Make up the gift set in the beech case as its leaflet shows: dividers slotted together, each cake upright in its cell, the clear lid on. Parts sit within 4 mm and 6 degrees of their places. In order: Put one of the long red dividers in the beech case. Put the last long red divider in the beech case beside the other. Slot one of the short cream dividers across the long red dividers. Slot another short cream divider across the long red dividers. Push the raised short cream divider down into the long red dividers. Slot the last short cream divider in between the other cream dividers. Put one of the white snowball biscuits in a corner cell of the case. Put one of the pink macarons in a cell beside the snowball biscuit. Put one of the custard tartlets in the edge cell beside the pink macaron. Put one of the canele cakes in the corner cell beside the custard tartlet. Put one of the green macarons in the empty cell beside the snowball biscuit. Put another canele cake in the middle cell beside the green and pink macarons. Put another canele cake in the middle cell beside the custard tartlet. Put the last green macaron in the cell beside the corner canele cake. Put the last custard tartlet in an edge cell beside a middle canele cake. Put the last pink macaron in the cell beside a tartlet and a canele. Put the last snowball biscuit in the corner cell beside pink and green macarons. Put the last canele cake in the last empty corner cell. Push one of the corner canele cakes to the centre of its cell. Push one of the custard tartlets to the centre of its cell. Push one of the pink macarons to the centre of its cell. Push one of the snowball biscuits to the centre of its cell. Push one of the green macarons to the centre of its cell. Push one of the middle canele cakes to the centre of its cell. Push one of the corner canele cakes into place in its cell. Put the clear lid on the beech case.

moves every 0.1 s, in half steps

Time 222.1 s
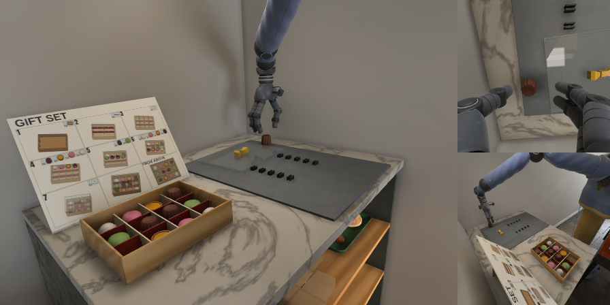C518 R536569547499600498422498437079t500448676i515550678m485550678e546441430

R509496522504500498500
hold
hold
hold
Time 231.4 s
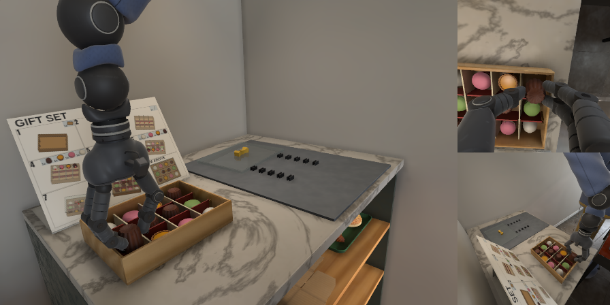C518 R450573365500600500431500428028t500475676i515525678m485526678e510407411

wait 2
Rt500508497i500493498m500492498
R503494496t500501500i500499500m500499500
Rt500498500i500502500m500502500
R504494498t500498500i500503500m500503500
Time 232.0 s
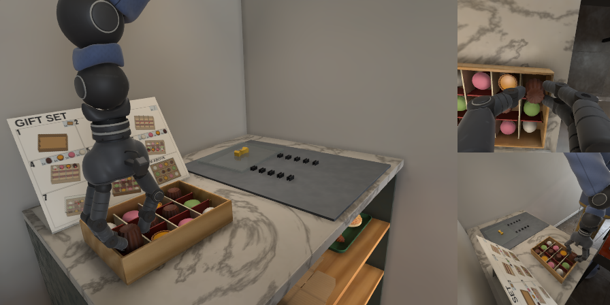C518 R450572365500600500431500428031t500473676i515526678m485527678e511407411

R502494499t500497500i500504500m500504500
R502492499t500492500i500508500m500508500
R502486499t500483500i500516500m500515500
R504474498t500477500i500522500m500522500
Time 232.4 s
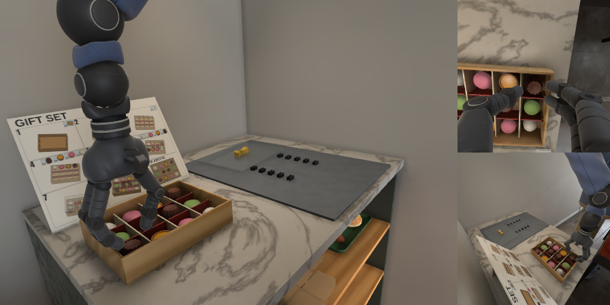C518 R450571365500600500431500428047t500465676i515535678m485535678e511406410

R503446501t500473500i500526500m500526500e522458482
R503424505t500473500i500528500m500528500e536440473
R503414521t500475500i500526500m500526500
R506420539500496500500t500483500
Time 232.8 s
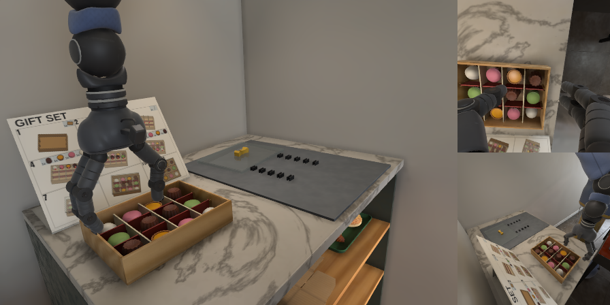C518 R450557367500600500431500428111t500433677i515567679m485567679e519394405

R506436566500486500500t500490500
R507454590500474500500e550464484
R509474598502470499500
R508488592502472499500
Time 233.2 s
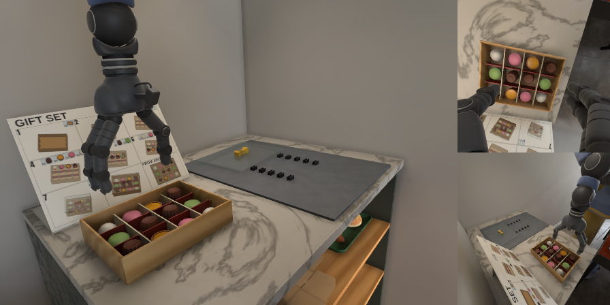C518 R451548384500600500443499418129t500423677i515575678m485575679e531385401

R507496568502480499500
R507496541502488499500
R504496518
hold
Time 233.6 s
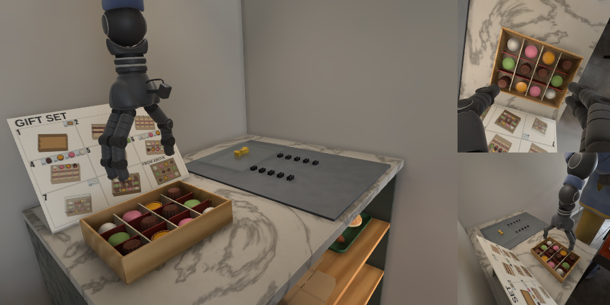C518 R452547395500600500452500412130t500423677i515575678m485575679e534385401

hold
hold
R500510504499500503500t500496500i500504500m500504500
R495526513494500505500t500490500i500512500m500512500
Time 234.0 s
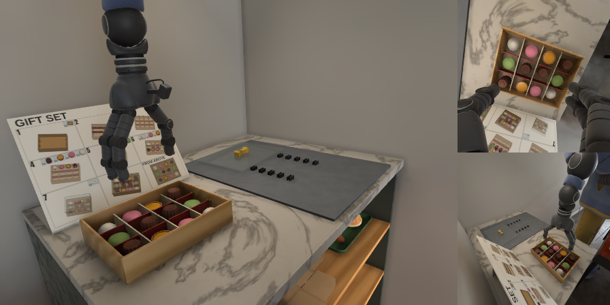C518 R452548395500600500452500412131t500422677i515576678m485576679e534385402

R490552525484500508500t500490501i500511501m500513500e505556542
R486572536479500512500t500493501i500509500m500510500e509574554
R486578536481500512500t500496501i500505500e504578554
R488566526485500510500t500496499e497568544
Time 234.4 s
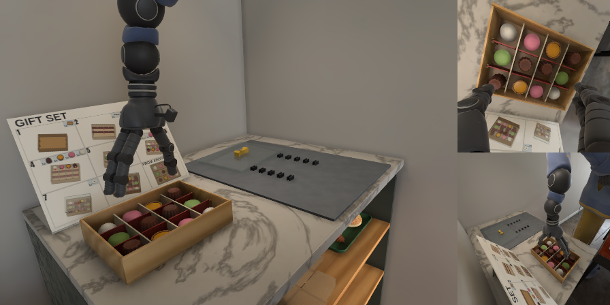C518 R449562402493599487452485413152t500411678i515589679m485590678e535398411

R495550512
R499534503
R503522496
R501512497
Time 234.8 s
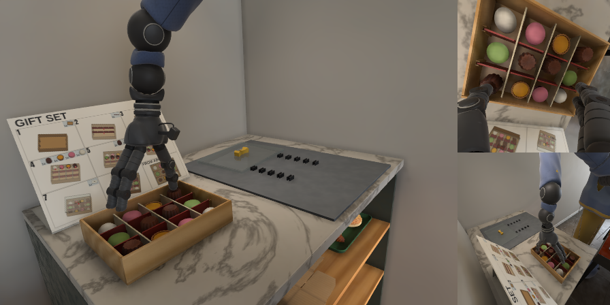C518 R448571403491598484453481414152t500408677i515591678m485590679e533405415

R504506498
hold
hold
hold
